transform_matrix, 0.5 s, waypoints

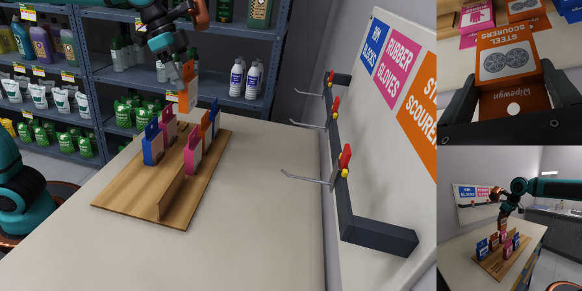R 658 -112 242, 43 -18 -88, 39 92 0, 70. Camera 642 -777 481, 14 82 -55, 99 -12 6
matrix: -0.816 0.387 0.430 0.658 0.342 0.922 -0.180 -0.112 -0.466 0.000 -0.885 0.242; gripper: 0.070

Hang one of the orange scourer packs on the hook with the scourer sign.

matrix: -0.813 0.395 0.427 0.685 0.349 0.919 -0.184 -0.315 -0.465 -0.001 -0.885 0.237; gripper: 0.067
